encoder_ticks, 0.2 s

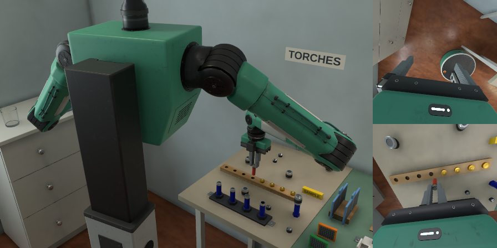R joints 24 50 -57 114 47 -85 68, 424 -254 881, 0 1 -100, -24 -97 -1, 13. L joints 2 44 5 110 47 -110 10, 454 479 993, 0 0 -100, 0 -100 0, 110. Torso joints 817. Base. Camera -763 -580 1661, 79 42 -44, 45 -89 -4
2326,2615,1401,3348,2580,1085,2822,13,2073,2544,2110,3295,2578,798,2165,110,817,0,0,2048

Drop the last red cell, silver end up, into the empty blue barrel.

2279,2689,1415,3436,2584,1098,2850,9,2073,2544,2110,3296,2578,798,2165,110,817,0,0,2048
